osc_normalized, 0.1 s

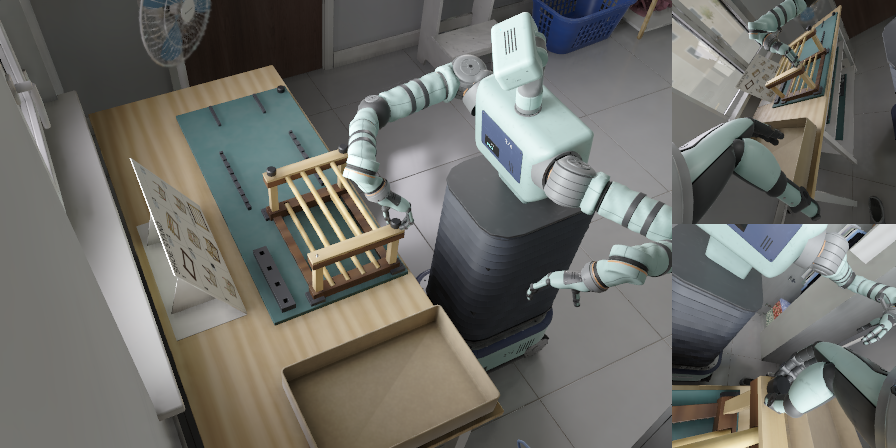R 473 70 203, 1 2 -100, -77 64 0, 20, tips 14 22 104, 18 54 105, 4 55 105. L 298 464 281, 0 0 -100, -76 64 0, 81, tips 13 10 103, 18 -89 104, 3 -90 105. Base. Camera 1096 982 1489, -29 -58 -76, -90 43 1

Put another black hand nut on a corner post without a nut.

[0.002, -0.001, -0.003, -0.003, 0.003, -0.294, 0.87, 0.000, 0.000, 0.000, 0.000, 0.000, 0.000, 0.000, 0.000, 0.000, 0.002, -0.001, 0.000, 0.000, 0.000, 0.000, -1.00, 0.000, 0.000, 0.000, 0.000, 0.000, 0.000, 0.000, 0.000, 0.000, 0.000, 0.000, 0.000]
